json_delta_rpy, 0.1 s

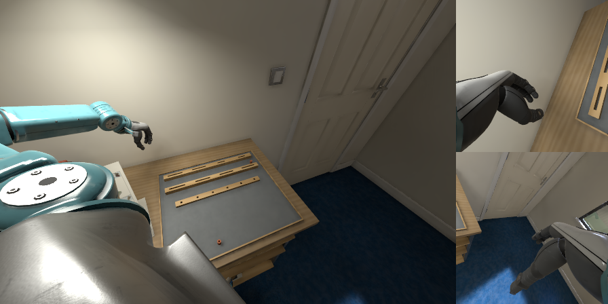R 429 -200 308, 0 0 -100, 100 0 0, 96, tips 15 -12 123, 21 106 124, 4 106 125. L 251 688 191, -5 10 -99, -82 -57 -2, 26, tips 15 -27 124, 24 -67 125, 6 -68 125. Base. Head 43 41. Camera 108 57 618, 55 51 -66, 68 -73 0

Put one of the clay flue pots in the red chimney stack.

{"left": {"position": {"x": 19.2, "y": -13.4, "z": -5.2}, "rotation": {"roll": 0.0, "pitch": -0.1, "yaw": -2.7}, "grip": 0.16, "thumb": {"thumb_x": 0.1, "thumb_y": 1.1, "thumb_z": 0.4}}}
